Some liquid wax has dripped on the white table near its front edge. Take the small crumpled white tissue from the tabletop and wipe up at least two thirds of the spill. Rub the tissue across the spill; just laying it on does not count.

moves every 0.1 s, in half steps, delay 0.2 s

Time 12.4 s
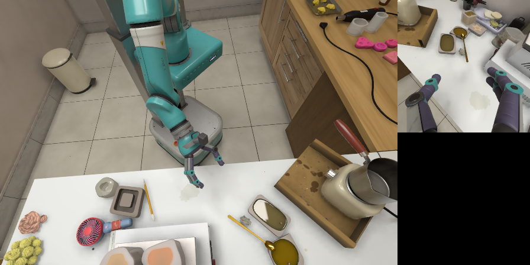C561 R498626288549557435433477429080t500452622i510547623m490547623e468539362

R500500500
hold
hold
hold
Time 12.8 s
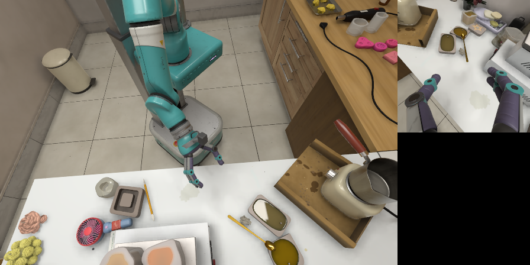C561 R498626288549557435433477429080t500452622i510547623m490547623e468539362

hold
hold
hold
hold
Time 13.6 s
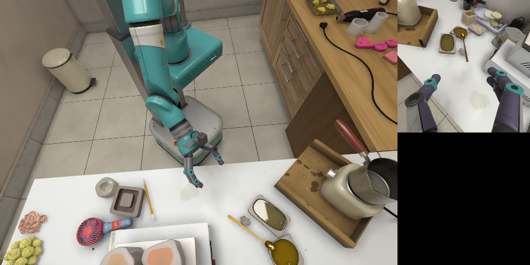C561 R498626288549557435433477429080t500452622i510547623m490547623e468539362

hold
hold
hold
hold
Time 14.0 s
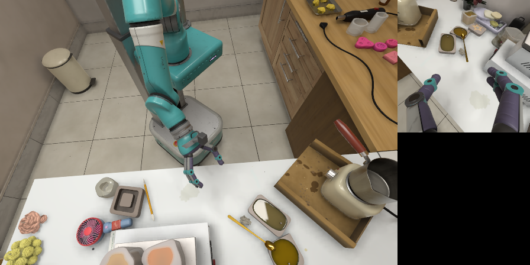C561 R498626288549557435433477429080t500452622i510547623m490547623e468539362

done
